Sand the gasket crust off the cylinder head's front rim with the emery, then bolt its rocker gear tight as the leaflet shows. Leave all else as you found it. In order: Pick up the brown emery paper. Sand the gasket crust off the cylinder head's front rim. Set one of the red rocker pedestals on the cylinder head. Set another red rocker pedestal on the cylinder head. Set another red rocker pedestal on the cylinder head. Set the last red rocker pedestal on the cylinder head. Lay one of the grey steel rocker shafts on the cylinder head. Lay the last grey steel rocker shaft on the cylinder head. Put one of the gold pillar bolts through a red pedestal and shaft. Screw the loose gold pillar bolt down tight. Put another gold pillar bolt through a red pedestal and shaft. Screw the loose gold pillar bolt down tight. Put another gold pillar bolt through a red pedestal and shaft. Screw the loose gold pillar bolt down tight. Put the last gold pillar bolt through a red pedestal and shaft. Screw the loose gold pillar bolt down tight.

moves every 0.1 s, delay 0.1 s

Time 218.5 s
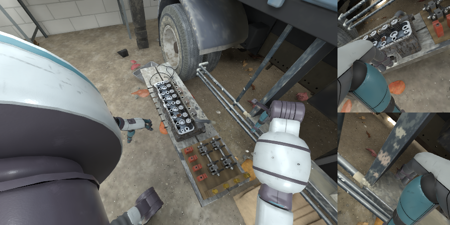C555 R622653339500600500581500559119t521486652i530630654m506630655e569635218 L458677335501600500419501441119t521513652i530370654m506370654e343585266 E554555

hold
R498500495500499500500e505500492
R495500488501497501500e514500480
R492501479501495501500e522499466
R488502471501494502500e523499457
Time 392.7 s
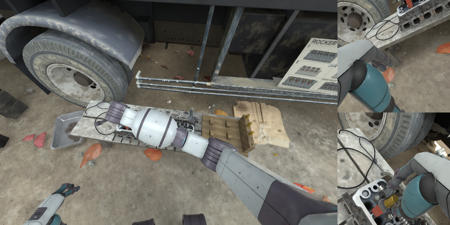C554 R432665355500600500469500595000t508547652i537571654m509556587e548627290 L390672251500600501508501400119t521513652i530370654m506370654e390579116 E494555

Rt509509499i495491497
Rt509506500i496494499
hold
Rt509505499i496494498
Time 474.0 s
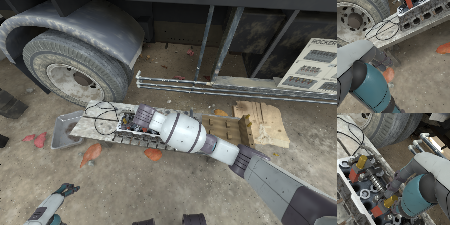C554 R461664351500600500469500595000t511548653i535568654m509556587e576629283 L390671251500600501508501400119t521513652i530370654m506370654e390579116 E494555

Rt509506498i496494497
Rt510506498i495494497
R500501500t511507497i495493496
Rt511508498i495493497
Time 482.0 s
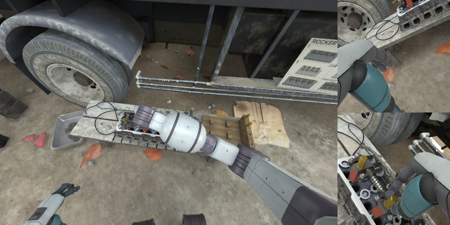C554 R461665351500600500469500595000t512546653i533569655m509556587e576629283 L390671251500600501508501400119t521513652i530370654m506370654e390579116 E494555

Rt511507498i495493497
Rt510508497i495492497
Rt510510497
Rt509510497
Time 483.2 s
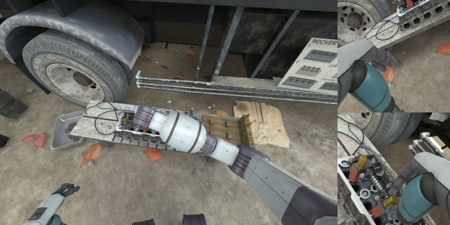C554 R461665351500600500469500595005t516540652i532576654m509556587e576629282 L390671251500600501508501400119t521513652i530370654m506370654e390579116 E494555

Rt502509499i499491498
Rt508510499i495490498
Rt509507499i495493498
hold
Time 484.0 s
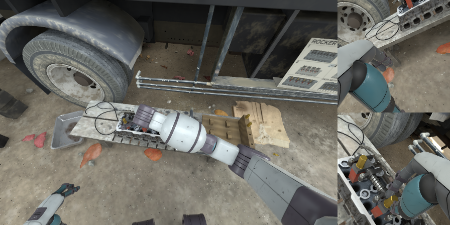C554 R461665351500600500469500595000t513546653i533570655m509556587e576629283 L390671251500600501508501400119t521513652i530370654m506370654e390579116 E494555

Rt511508497i495492497
Ri496491497
Rt509510497
Rt505501499i498499499
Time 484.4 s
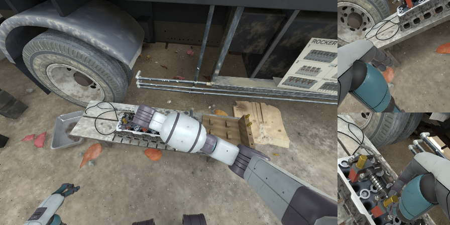C554 R461665351500600500469500595001t519542653i526573655m509556587e576629282 L390671251500600501508501400119t521513652i530370654m506370654e390579116 E494555

Rt504499499i499502499
Rt503497499i499504499
Rt500497499i501503499
Rt494499500i506501500
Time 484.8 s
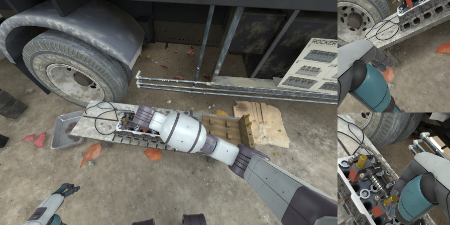C554 R461665351500600500469500595005t524540652i524575654m509556587e576629282 L390671251500600501508501400119t521513652i530370654m506370654e390579116 E494555

Rt488503500i511497500
Rt486507500i512494500
Rt490508500i508493500
Rt498508500i501492499
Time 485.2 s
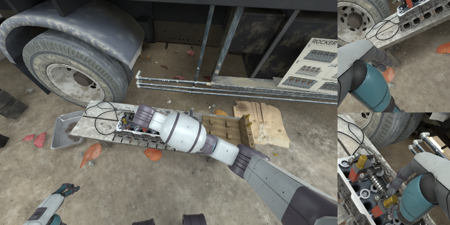C554 R461665351500600500469500595003t513541652i534574654m509556587e576629282 L390671251500600501508501400119t521513652i530370654m506370654e390579116 E494555

Rt505509499i496491498
Rt509510499i495490498
Rt509506499i496493498
hold
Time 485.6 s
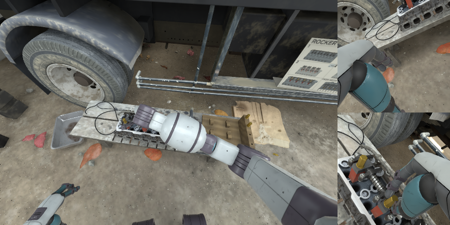C554 R461665351500600500469500595000t511548652i535568654m509556587e576629282 L390671251500600501508501400119t521513652i530370654m506370654e390579116 E494555

R500501500t509506498i496494497
Rt509506498i495494497
Rt511507498i495494497
Rt511507498i495493497
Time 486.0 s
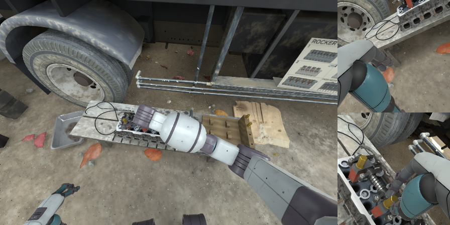C554 R461665351500600500469500595000t513545653i532570654m509556587e576629282 L390671251500600501508501400119t521513652i530370654m506370654e390579116 E494555

Rt511508497i495492497
Rt510509497
Rt509510497
Rt505500499i499501499
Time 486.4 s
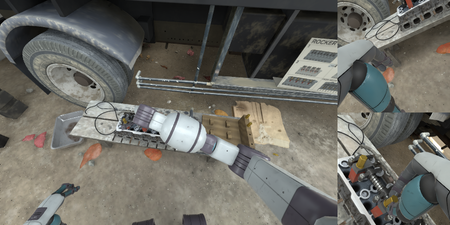C554 R461665351500600500469500595002t520542653i525573655m509556587e576629282 L390671251500600501508501400119t521513652i530370654m506370654e390579116 E494555

Rt503497499i499504499
hold
Rt496498500i504502500
Rt490501500i509499500
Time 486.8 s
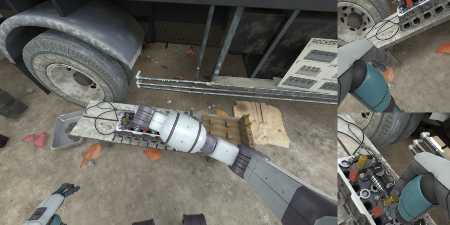C554 R461665351500600500469500595006t524540652i524576654m509556587e576629282 L390671251500600501508501400119t521513652i530370654m506370654e390579116 E494555

Rt486505500i513495500
Rt488507500i511493500
Rt495508500i504493500
Rt503509499i498491498
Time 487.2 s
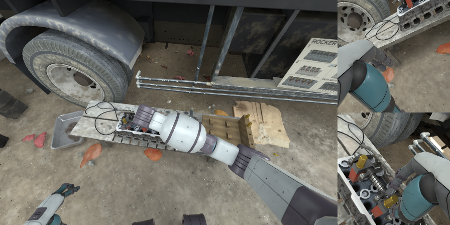C554 R461665351500600500469500595001t511543652i537573654m509556587e576629282 L390671251500600501508501400119t521513652i530370654m506370654e390579116 E494555

Rt508510499i495490498
Rt509507499i495493498
Rt509506499
hold
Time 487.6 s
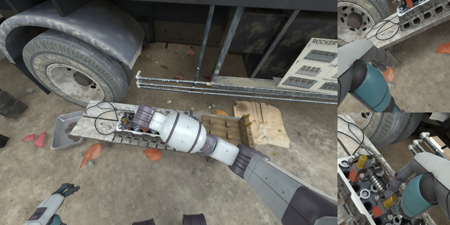C554 R461665351500600500469500595000t511547653i535568654m509556587e576629282 L390671251500600501508501400119t521513652i530370654m506370654e390579116 E494555

Rt509506498i496494497
Rt510507498i495494497
Rt511507497i494493496
Rt511508497i495492497
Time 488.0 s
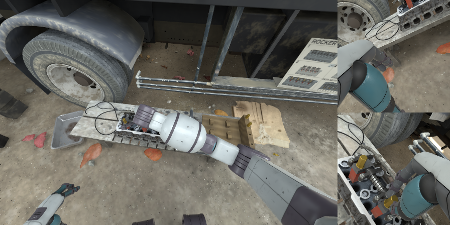C554 R461665351500600500469500595000t514545653i531571655m509556587e576629282 L390671251500600501508501400119t521513652i530370654m506370654e390579116 E494555

Rt510509497i496491497
Rt509510497
Rt505501499i498500499
Rt504498499i500502499
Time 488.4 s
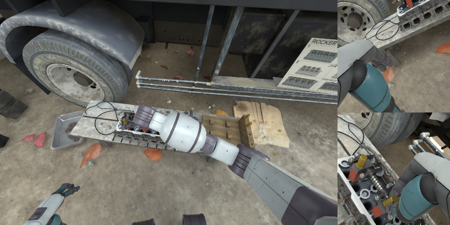C554 R461665351500600500469500595002t521542653i524573655m509556587e576629282 L390671251500600501508501400119t521513652i530370654m506370654e390579116 E494555

Rt503497499i500504499
R500500500t499498500i502503500
Rt492500500i507500500
Rt486504500i511496500
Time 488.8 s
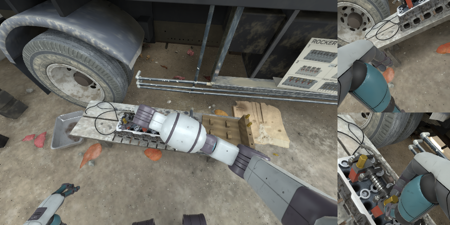C554 R461665351500600500469500595006t524539652i524577654m509556587e576629282 L390671251500600501508501400119t521513652i530370654m506370654e390579116 E494555

Rt486507500i512493500
Rt492508500i507493500
Rt501508500i501492499
Rt507510499i496491498
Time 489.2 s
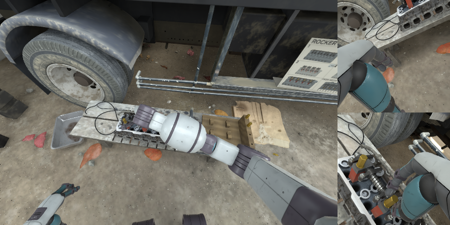C554 R461665351500600500469500595000t509544652i538571654m509556587e576629282 L390671251500600501508501400119t521513652i530370654m506370654e390579116 E494555

Rt508509498i494491497
Rt509506499i496494498
Ri496494498
Rt509506498i496494497
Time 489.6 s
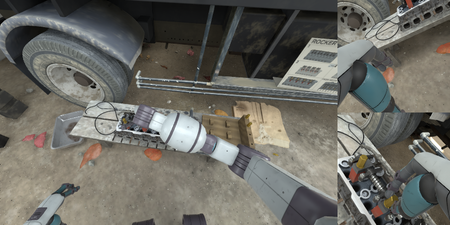C554 R461665351500600500469500595000t511547652i534568654m509556587e576629282 L390671251500600501508501400119t521513652i530370654m506370654e390579116 E494555

Rt510506498i495494497
Rt511507497i495493496
Rt511508497i495493497
Rt511509497i496492497
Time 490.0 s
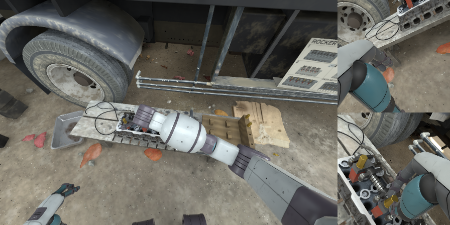C554 R461665351500600500469500595000t515544653i530571654m509556587e576629282 L390671251500600501508501400119t521513652i530370654m506370654e390579116 E494555

Rt510510497
hold
Rt504499499i499501499
Rt503497499i499504499
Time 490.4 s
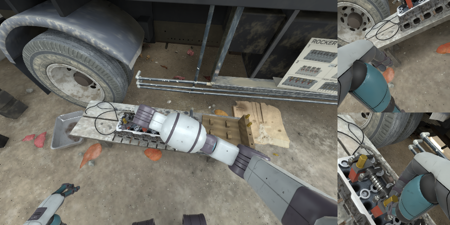C554 R461665351500600500469500595002t522542653i525573654m509556587e576629282 L390671251500600501508501400119t521513652i530370654m506370654e390579116 E494555

Rt501497499
Rt495499500i504502500
Rt489502500i510498500
Rt486506500i513494500
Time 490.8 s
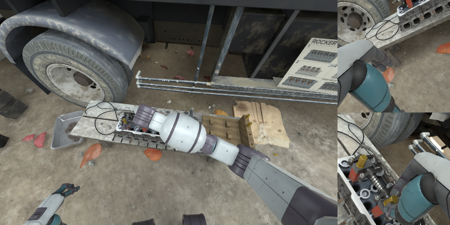C554 R461665351500600500469500595007t523539652i525577654m509556587e576629282 L390671251500600501508501400119t521513652i530370654m506370654e390579116 E494555

Rt490507500i510493500
Rt497508500i503492500
Rt504509499i497491498
Rt507510499i494490498
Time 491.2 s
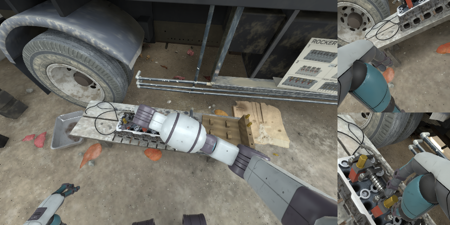C554 R461665351500600500469500595000t510545652i538570654m509556587e576629282 L390671251500600501508501400119t521513652i530370654m506370654e390579116 E494555

Rt508506499i495493498
Rt509506499i496494498
hold
Rt510506498i496494497
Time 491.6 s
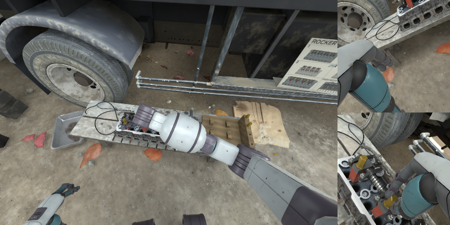C554 R461665351500600500469500595000t512546653i534569655m509556587e576629282 L390671251500600501508501400119t521513652i530370654m506370654e390579116 E494555

Rt510507498i495494497
Rt511507497i495493496
Rt511508497i495492496
hold
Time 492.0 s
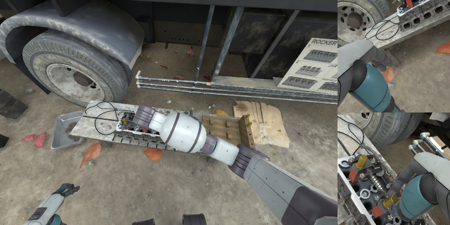C554 R461665351500600500469500595000t516544653i529572655m509556587e576629282 L390671251500600501508501400119t521513652i530370654m506370654e390579116 E494555

Rt509510497i498491497
Rt504501500i498500500
Rt504498499i499503500
Rt502497499i499504499
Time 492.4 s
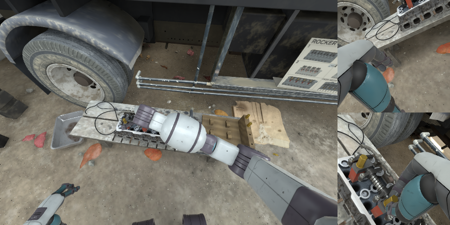C554 R461665351500600500469500595002t522542653i524573654m509556587e576629282 L390671251500600501508501400119t521513652i530370654m506370654e390579116 E494555

Rt498498499i503502499
Rt491500500i508500500
Rt486504500i512496500
Rt487507500i512493500
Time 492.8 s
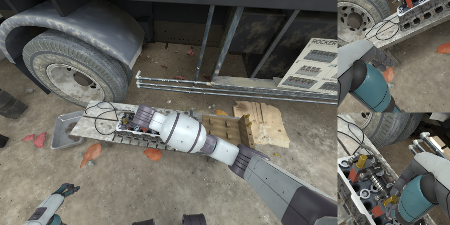C554 R461665351500600500469500595007t521539652i527577654m509556587e576629282 L390671251500600501508501400119t521513652i530370654m506370654e390579116 E494555

Rt494508500i506493500
Rt501509499i499492499
Rt507510499i495490498
Rt509507499i495492498
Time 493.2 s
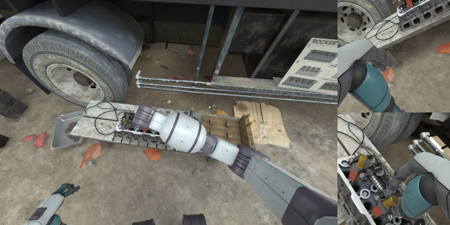C554 R461665351500600500469500595000t510547652i537569654m509556587e576629282 L390671251500600501508501400119t521513652i530370654m506370654e390579116 E494555

Ri496494498
Rt509506499i496494497
R500501500t509506498i496494497
Rt510506498i495494497
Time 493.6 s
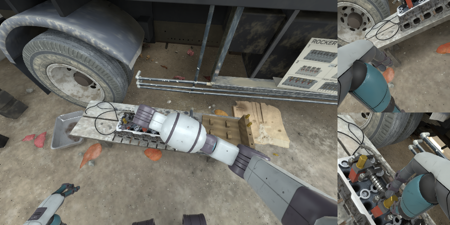C554 R461665351500600500469500595000t512546653i534569654m509556587e576629282 L390671251500600501508501400119t521513652i530370654m506370654e390579116 E494555

Rt511507498i495493497
Rt511508497i495492496
Rt511509497i496491497
hold
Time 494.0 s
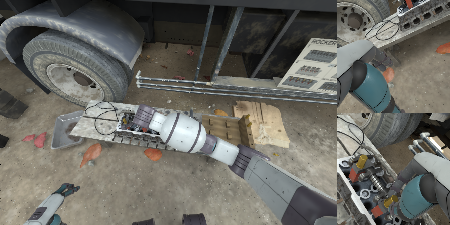C554 R461665351500600500469500595000t517543653i528572654m509556587e576629282 L390671251500600501508501400119t521513652i530370654m506370654e390579116 E494555

Rt506501500i498500500
Rt504499499i499502499
Rt503497499i499504499
Rt500497499i501503499
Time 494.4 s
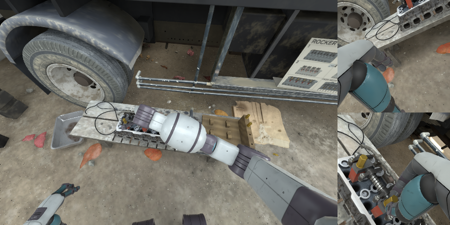C554 R461665351500600500469500595004t523541653i524574655m509556587e576629282 L390671251500600501508501400119t521513652i530370654m506370654e390579116 E494555

Rt494499500i506501500
Rt488503500i511497500
Rt486507500i512494500
Rt490508500i508493500
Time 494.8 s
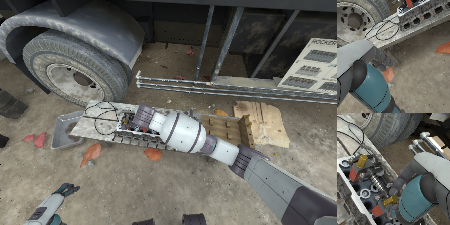C554 R461665351500600500469500595006t518539652i530576654m509556587e576629282 L390671251500600501508501400119t521513652i530370654m506370654e390579116 E494555

Rt498508499i501492499
Rt505509499i496491498
Rt508510499i495490498
Rt509506499i496493498
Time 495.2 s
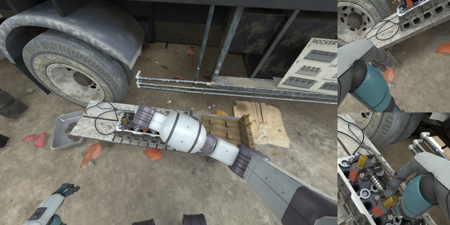C554 R461665351500600500469500595000t510547652i536568654m509556587e576629282 L390671251500600501508501400119t521513652i530370654m506370654e390579116 E494555

Ri497494498
Rt509506498i496494497
Rt510506498i496494497
Rt511507498i495493497
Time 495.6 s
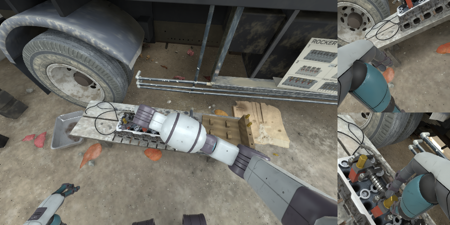C554 R461665351500600500469500595000t513546653i534569655m509556587e576629282 L390671251500600501508501400119t521513652i530370654m506370654e390579116 E494555

Rt511507498i495493497
Rt511508497i495492496
Rt510509497i496491497
Rt509510497
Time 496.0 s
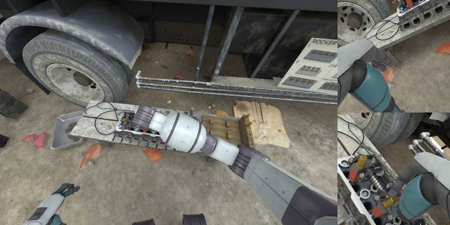C554 R461665351500600500469500595001t518543653i527572655m509556587e576629282 L390671251500600501508501400119t521513652i530370654m506370654e390579116 E494555

Rt505500500i499501500
Rt503497499i499503499
Rt501497499i499504499
Rt496498499i504502499
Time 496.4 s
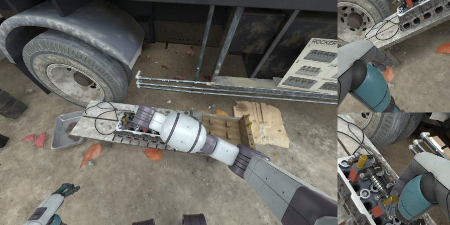C554 R461665351500600500469500595004t524541653i524575654m509556587e576629282 L390671251500600501508501400119t521513652i530370654m506370654e390579116 E494555

Rt490501500i509499500
Rt486505500i513495500
Rt488507500i511493500
Rt495508500i504493500
